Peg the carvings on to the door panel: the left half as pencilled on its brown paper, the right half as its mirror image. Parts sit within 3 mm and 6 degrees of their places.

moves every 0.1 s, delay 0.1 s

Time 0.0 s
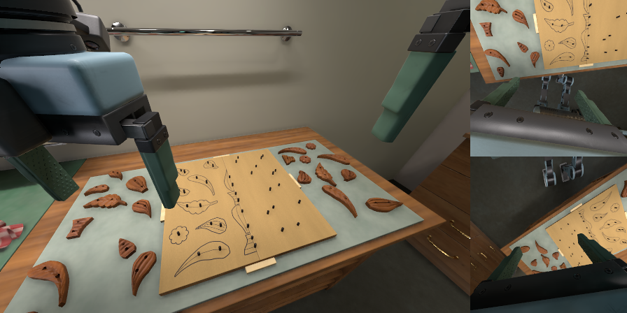C537 R553519284500600501400500508110e614502255 L469534279500600500600500492110e396504278 E505537

hold
B501498502
B502494508
B504488516
B507482524
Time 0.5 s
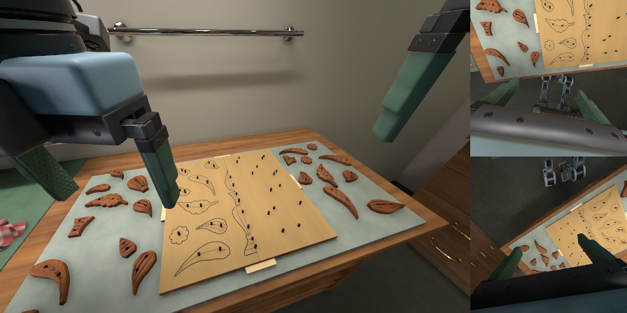C537 R553519284500600501400500508110e615502254 L469534279500600500600500492110e396504279 E505537

B510476530
B511472535
B512469540
B513468542
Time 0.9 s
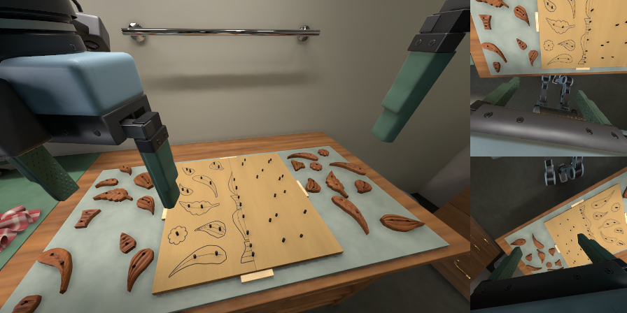C537 R553519284500600501400500508110e614502253 L469534279500600500600500492110e395504279 E505537

B514467544
B514467544
B513468541
B512470538
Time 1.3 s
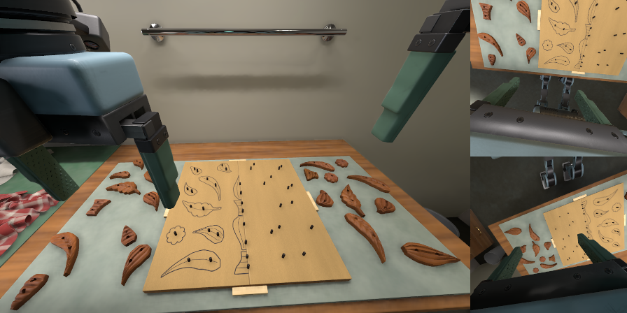C537 R553519284500600501400500508110e613502253 L468534279500600500600500492110e395504279 E505537

B510474534
B508478529
B506483522
B504489514
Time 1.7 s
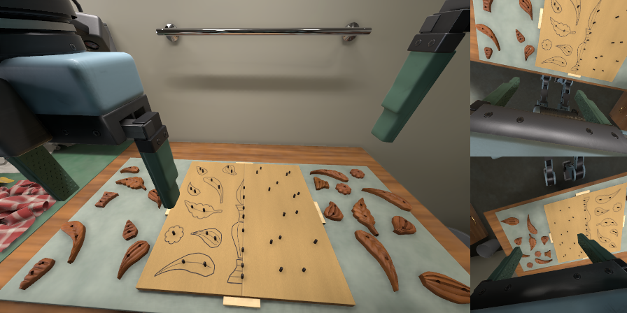C537 R553519284500600501400500508110e614502254 L468534279500600500600500492110e395504279 E505537

B502495506
hold
hold
hold
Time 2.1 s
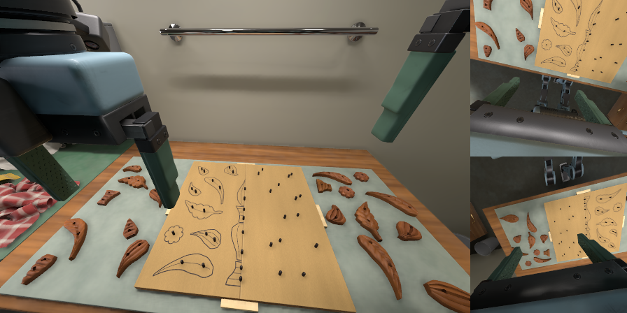C537 R553519284500600501400500508110e614502255 L469534279500600500600500492110e396504278 E505537

hold
R506506501 L493503504
R512513502 L484507509
R519521503 L473511515
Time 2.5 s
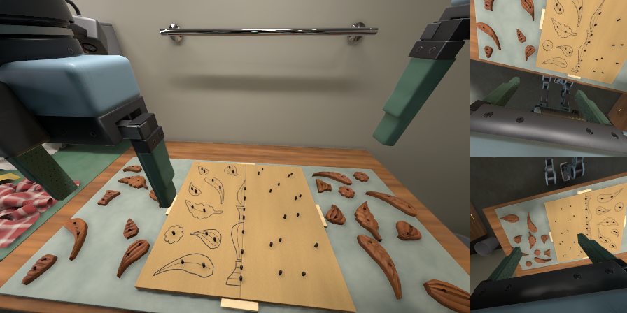C537 R555521284500600501400500508110e615503255 L466535280500600500600500492110e394505278 E505537

R527527503 L464515519
R532533504 L458517523
R534536504e525525482 L454518525
R534536504499500500500 L454519525
